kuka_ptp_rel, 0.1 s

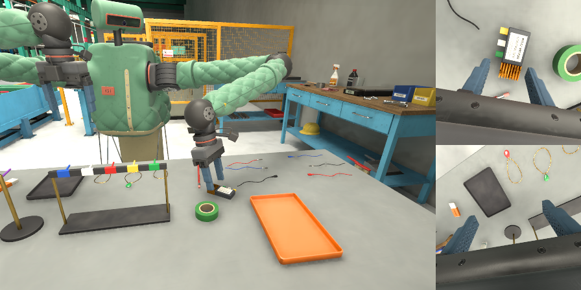R joints 101 25 -83 109 -74 97 -88, 642 57 1069, -5 1 -100, 11 99 0, 102. L joints 113 68 -122 116 78 -81 108, 693 462 855, 12 22 -97, 87 -50 0, 56. Torso joints 557. Camera 1289 434 1209, -93 5 -37, 5 100 2

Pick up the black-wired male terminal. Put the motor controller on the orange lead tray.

R: PTP_REL {A1 -0.65, A2 -1.53, A3 -0.11, A4 -1.88, A5 1.53, A6 -1.14, A7 4.88}
R: GRIP(98.0)
L: PTP_REL {A1 2.15, A2 1.22, A3 -0.32, A4 -0.09, A5 1.64, A6 -1.30, A7 -0.56}
